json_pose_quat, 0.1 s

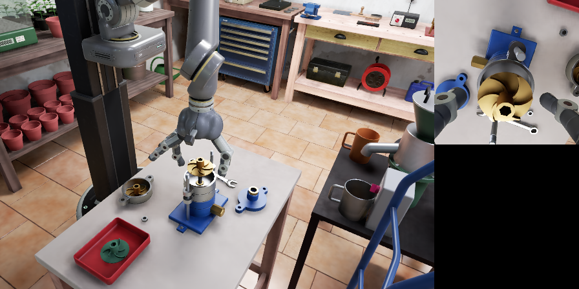R 589 -358 177, 0 0 -100, -99 -14 0, 95, tips 0 -64 176, 30 124 157, 0 54 178, -30 124 158. Camera 889 -948 713, -32 75 -58, 90 42 5
{"arm": {"position": [0.589, -0.358, 0.177], "rotation": [0.002, 0.755, -0.655, 0.001], "gripper": 0.095, "thumb": [0.000, -0.064, 0.176], "index": [0.030, 0.124, 0.157], "middle": [0.000, 0.054, 0.178], "ring": [-0.030, 0.124, 0.158]}}

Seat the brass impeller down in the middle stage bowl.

{"arm": {"position": [0.589, -0.358, 0.190], "rotation": [0.002, 0.802, -0.597, 0.002], "gripper": 0.092, "thumb": [0.000, -0.059, 0.175], "index": [0.030, 0.124, 0.156], "ring": [-0.030, 0.125, 0.157]}}
